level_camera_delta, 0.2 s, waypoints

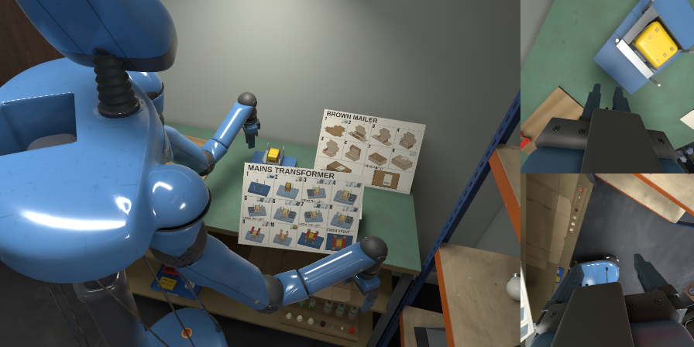R 344 1030 628, 0 100 0, 38 0 -93, 94. L -6 959 1315, 7 99 11, 31 8 -95, 26. Base. Camera 1936, 3 65 76, 100 -4 0

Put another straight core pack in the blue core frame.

R500500500 L453505513500482499500 B500500500
